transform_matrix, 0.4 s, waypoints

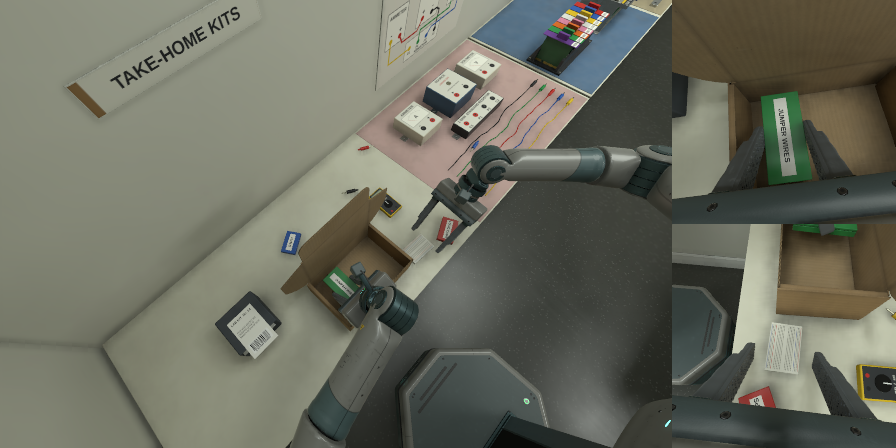R 558 -213 57, 5 52 -85, 100 -8 0, 81. L 624 58 65, 51 0 -86, 0 -100 0, 54. Base. Camera 483 179 867, 33 -27 -90, -71 -70 -5
right matrix: 0.070 0.996 0.047 0.558 0.848 -0.084 0.524 -0.213 0.526 0.003 -0.850 0.057; gripper: 0.081
left matrix: 0.859 -0.001 0.511 0.624 -0.001 -1.000 0.000 0.058 0.511 0.000 -0.859 0.065; gripper: 0.054
base: 0.000 0.000 0.000

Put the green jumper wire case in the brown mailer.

right matrix: 0.070 0.996 0.047 0.558 0.848 -0.085 0.524 -0.214 0.526 0.003 -0.850 0.058
left matrix: 0.857 -0.002 0.516 0.628 0.000 -1.000 -0.004 0.056 0.516 0.003 -0.857 0.023; gripper: 0.051
